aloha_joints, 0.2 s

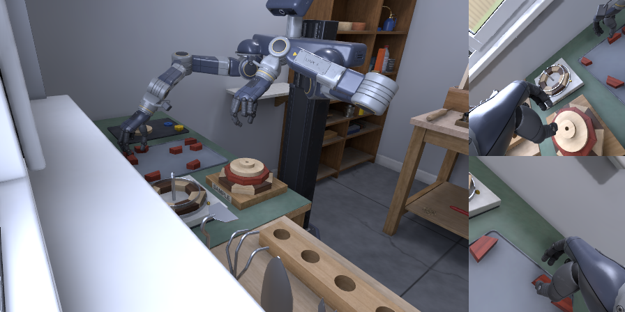R joints 27 91 -101 70 66 -50 48, 665 -122 75, 3 1 -100, 99 12 4, 38, tips 15 20 124, 24 73 126, 6 73 125, -10 40 67, -22 39 59. L joints 62 99 -62 124 80 -91 62, 412 192 234, 0 0 -100, -100 0 0, 30, tips 15 -24 124, 24 -69 125, 7 -70 125, -10 -40 66, -22 -39 59. Torso joints 482. Base. Camera 987 905 533, -55 -72 -42, -81 59 4
[1.084, 1.727, -1.080, 2.167, 1.394, -1.591, 1.083, 0.31, 0.015, -0.024, 0.124, 0.024, -0.069, 0.125, 0.007, -0.070, 0.125, -0.010, -0.040, 0.066, -0.022, -0.039, 0.059, 0.476, 1.586, -1.755, 1.217, 1.160, -0.877, 0.833, 0.39, 0.015, 0.020, 0.124, 0.024, 0.073, 0.126, 0.006, 0.073, 0.125, -0.010, 0.040, 0.067, -0.022, 0.039, 0.059, 0.482, 0.000, 0.000, 0.000]

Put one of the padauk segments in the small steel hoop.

[1.083, 1.732, -1.072, 2.163, 1.401, -1.595, 1.081, 0.32, 0.015, -0.025, 0.124, 0.024, -0.070, 0.125, 0.007, -0.070, 0.125, -0.010, -0.040, 0.066, -0.021, -0.039, 0.059, 0.504, 1.587, -1.773, 1.182, 1.166, -0.910, 0.881, 0.40, 0.015, 0.020, 0.124, 0.024, 0.074, 0.125, 0.006, 0.072, 0.124, -0.010, 0.040, 0.066, -0.021, 0.039, 0.060, 0.480, 0.000, 0.000, 0.000]
